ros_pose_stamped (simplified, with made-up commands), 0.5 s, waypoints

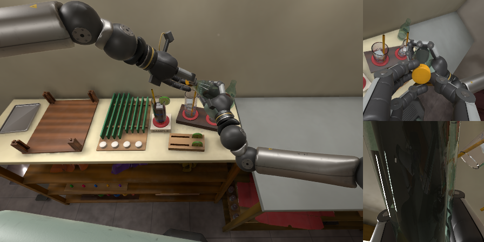R 651 -18 284, 93 37 5, -21 63 -75, 0, tips 0 -7 141, 23 3 144, 0 4 144, -23 1 143. L 564 47 364, 32 -67 -67, -54 -71 46, 25, tips 0 18 144, 23 -16 147, 0 -25 147, -23 3 141. Base. Head 8 52. Camera 131 11 723, 61 9 -79, 14 -99 0
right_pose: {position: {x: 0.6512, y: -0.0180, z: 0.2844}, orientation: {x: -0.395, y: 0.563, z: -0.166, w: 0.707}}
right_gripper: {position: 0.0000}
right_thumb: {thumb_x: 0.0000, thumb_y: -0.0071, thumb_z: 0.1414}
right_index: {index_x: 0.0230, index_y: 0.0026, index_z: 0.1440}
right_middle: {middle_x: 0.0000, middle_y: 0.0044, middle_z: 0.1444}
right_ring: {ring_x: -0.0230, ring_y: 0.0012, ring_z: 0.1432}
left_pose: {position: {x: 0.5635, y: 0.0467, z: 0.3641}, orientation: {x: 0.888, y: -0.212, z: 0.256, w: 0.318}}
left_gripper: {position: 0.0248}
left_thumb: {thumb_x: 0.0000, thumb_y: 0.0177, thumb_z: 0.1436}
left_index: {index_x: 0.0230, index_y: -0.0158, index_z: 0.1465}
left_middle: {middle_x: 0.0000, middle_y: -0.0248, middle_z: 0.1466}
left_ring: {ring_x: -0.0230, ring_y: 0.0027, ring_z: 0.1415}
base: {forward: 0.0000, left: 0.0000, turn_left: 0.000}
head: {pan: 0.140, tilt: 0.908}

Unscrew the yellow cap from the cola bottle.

right_pose: {position: {x: 0.6510, y: -0.0183, z: 0.2852}, orientation: {x: -0.396, y: 0.564, z: -0.166, w: 0.705}}
right_thumb: {thumb_x: 0.0000, thumb_y: 0.0150, thumb_z: 0.1284}
right_index: {index_x: 0.0230, index_y: -0.0039, index_z: 0.1415}
right_middle: {middle_x: 0.0000, middle_y: -0.0165, middle_z: 0.1316}
right_ring: {ring_x: -0.0230, ring_y: -0.0038, ring_z: 0.1412}
left_pose: {position: {x: 0.5651, y: 0.0440, z: 0.3686}, orientation: {x: 0.881, y: 0.244, z: 0.068, w: 0.399}}
left_gripper: {position: 0.0092}
left_thumb: {thumb_x: 0.0000, thumb_y: -0.0108, thumb_z: 0.1285}
left_index: {index_x: 0.0230, index_y: 0.0040, index_z: 0.1385}
left_middle: {middle_x: 0.0000, middle_y: -0.0029, middle_z: 0.1396}
left_ring: {ring_x: -0.0230, ring_y: 0.0073, ring_z: 0.1395}
head: {pan: 0.143, tilt: 0.907}
